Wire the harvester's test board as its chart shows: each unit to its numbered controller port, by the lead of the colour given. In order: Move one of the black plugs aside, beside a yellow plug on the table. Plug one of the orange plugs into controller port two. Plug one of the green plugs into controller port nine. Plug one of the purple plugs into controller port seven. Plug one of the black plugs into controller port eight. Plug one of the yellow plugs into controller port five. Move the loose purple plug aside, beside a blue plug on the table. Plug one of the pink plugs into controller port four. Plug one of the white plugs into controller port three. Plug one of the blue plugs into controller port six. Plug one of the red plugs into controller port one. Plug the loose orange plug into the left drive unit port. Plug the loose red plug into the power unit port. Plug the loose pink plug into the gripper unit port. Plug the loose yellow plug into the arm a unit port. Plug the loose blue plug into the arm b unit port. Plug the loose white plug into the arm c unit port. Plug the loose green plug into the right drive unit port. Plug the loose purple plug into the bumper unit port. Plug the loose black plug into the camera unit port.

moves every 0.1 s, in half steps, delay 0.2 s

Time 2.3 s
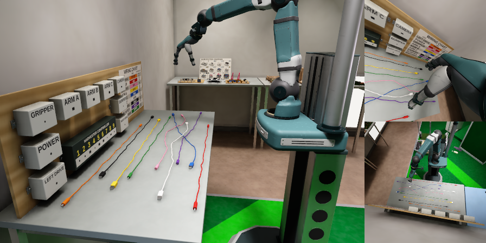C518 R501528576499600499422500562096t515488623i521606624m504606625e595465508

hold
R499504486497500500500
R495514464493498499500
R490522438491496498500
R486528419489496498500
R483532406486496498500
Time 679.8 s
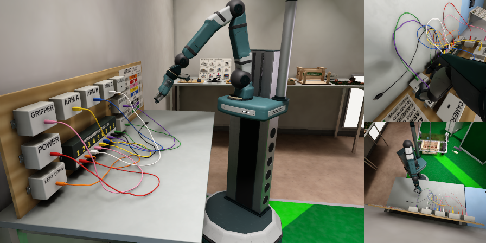C518 R466573576446566552469542415018t517524606i517570608m506543575e563465583

R505498610495536509500
R507496612495536509500
R510496614496536510500
R513496617496536510500
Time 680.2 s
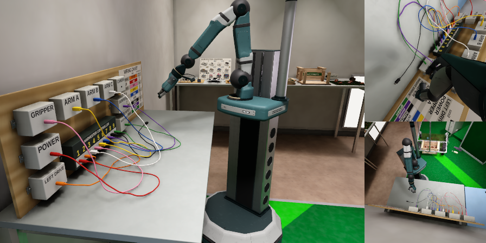C518 R470573597455565561446534423018t517524606i517570608m506543575e570465585

R517496618498536511500
R521496616498536511500
R525496614498536511500
R529496613498536511500
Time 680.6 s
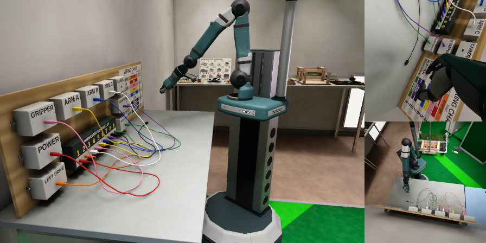C518 R474572623469564570423526442018t517524606i517570608m506543575e570465587

R532496613501534511500
R536496611501534511500
R540496609501534511500
R545496610501534511500
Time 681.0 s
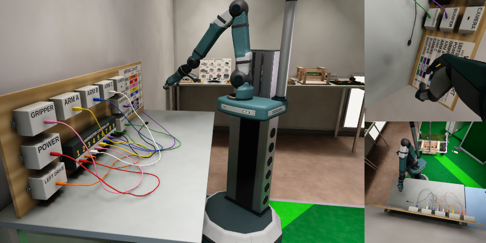C518 R480571642480563575410519460018t517524606i517570608m506543575e569465589

R547496607502534513500
R552496605502534513500
R553496604502532513500
R550496599502530513500
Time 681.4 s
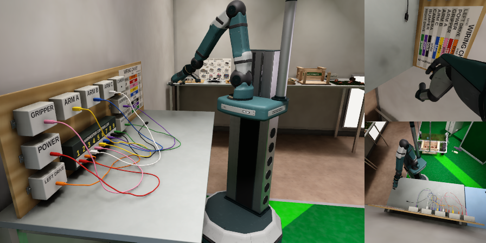C518 R490570663493562578402509483018t517524606i517570608m506543575e567465593

R543496585504526511500
R537498567503520508500
R524498539
hold
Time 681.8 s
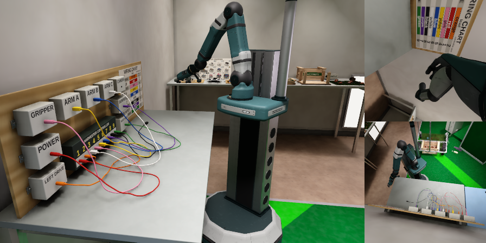C518 R499569681503561579400501503018t517524606i517570608m506543575e564466598

hold
hold
hold
hold
R500500503
